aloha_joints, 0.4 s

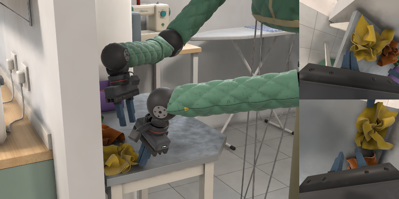R joints 43 5 -58 78 49 -94 -70, 742 169 88, -12 17 -98, 81 58 0, 35. L joints 28 51 -50 93 68 -58 48, 741 345 26, 20 -36 -91, 31 -86 41, 2. Torso joints 892. Base. Camera 1019 1442 560, -25 -92 -30, -96 27 -2
[0.494, 0.898, -0.866, 1.630, 1.191, -1.015, 0.836, 0.02, 0.742, 0.095, -1.010, 1.365, 0.859, -1.636, -1.223, 0.32, 0.892, 0.000, 0.000, 0.000]

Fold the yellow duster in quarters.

[0.494, 0.898, -0.866, 1.632, 1.190, -1.015, 0.837, 0.01, 0.789, 0.049, -1.101, 1.270, 0.817, -1.607, -1.382, 0.29, 0.892, 0.000, 0.000, 0.000]
